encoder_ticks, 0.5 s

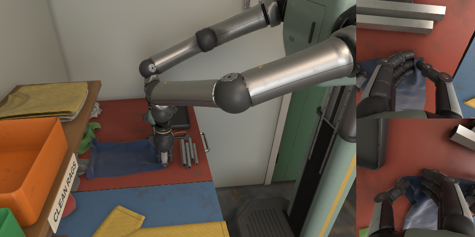R joints 65 15 -76 51 -78 -22 8, 613 -133 819, 0 3 -100, -37 93 2, 25, tips 0 -22 145, 23 21 147, 0 21 147, -23 20 147. L joints 71 5 -94 54 -72 -12 45, 587 27 817, 1 -3 -100, 3 100 -3, 4, tips 0 10 143, 23 -11 146, 0 -12 145, -23 -12 146. Torso joints 812. Base. Camera 577 799 1511, -5 -84 -54, -100 8 -3
2784,2224,1183,2631,1159,1802,2143,25,0,-22,145,23,21,147,0,21,147,-23,20,147,2854,2106,979,2657,1227,1917,2564,4,0,10,143,23,-11,146,0,-12,145,-23,-12,146,812,0,0,2048

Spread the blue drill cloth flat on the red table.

2782,2222,1182,2627,1161,1804,2141,0,0,-4,139,23,10,144,0,10,145,-23,10,144,2852,2104,977,2652,1227,1917,2562,10,0,15,145,23,-13,147,0,-13,146,-23,-14,147,811,0,0,2048
